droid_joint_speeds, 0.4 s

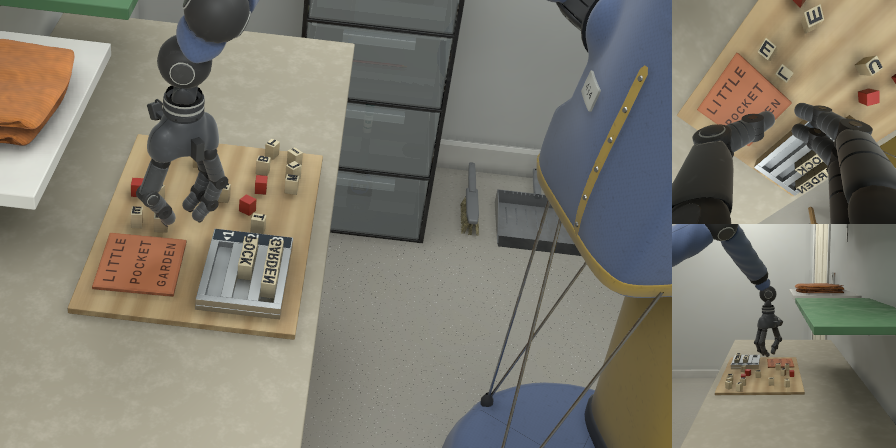R joints 122 15 -128 96 -59 26 -37, 807 -40 90, 1 -1 -100, -91 -42 -1, 24, tips 0 -24 176, 15 23 178, -15 22 178. Torso joints 544. Base. Camera 955 1357 1148, -22 -76 -61, -97 21 9

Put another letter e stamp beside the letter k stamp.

[-0.01, 0.08, -0.16, -0.10, 0.09, -0.14, -1.71, 0.84, 0.000, 0.000, 0.000, 0.000, 0.000, 0.000, 0.000, 0.000, 0.000, -0.004, 0.000, 0.000, 0.000]
